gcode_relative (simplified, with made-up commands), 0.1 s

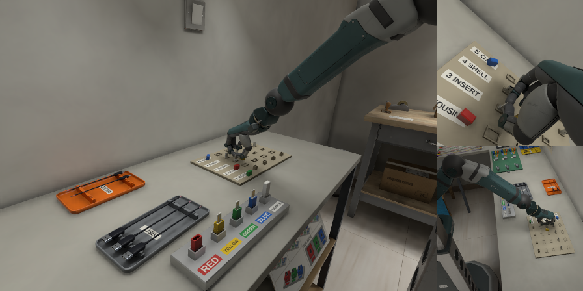R -1 -646 20, -1 -5 -100, -11 -99 5, 0, tips 18 38 106, 20 51 108, 6 44 68. Base. Camera 595 -219 328, -72 -61 -35, -66 75 5

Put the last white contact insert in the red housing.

G91 G1 X0.2 Y0.2 Z1.9
